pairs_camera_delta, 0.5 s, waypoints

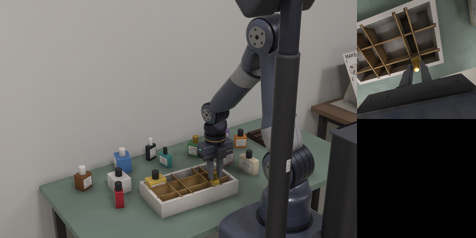R 120 182 1631, 3 92 40, 88 -21 43, 21. Base. Camera 899, -2 -92 -39

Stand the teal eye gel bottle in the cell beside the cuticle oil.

position x=-26 y=-47 z=+15 rotation rx=+0.1 ry=-1.7 rz=-0.6 grip=+8 | base forward=+0 left=+0 turn_left=+0.0
